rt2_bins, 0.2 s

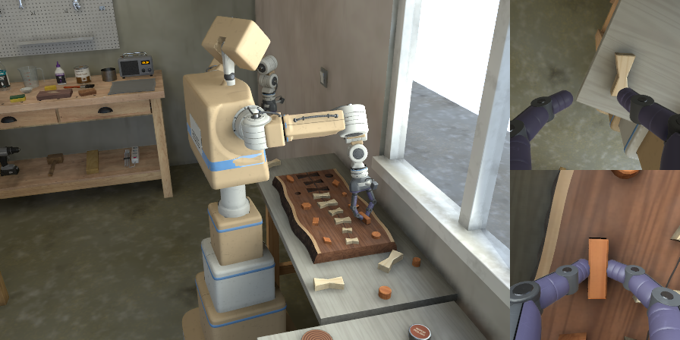R 418 -287 64, 4 -28 -96, -99 -12 -1, 9, tips 0 -11 145, 0 15 146. L 299 400 166, 0 0 -100, 34 -94 0, 40, tips 0 29 146, 0 -28 147. Base. Camera -384 -1566 996, 26 85 -45, 95 -31 -4

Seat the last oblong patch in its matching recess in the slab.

0 127 127 120 128 128 128 255 128 128 128 128 128 128 128 128 128 128 128 128 174 128 128 128 128 128 128 128 128 128
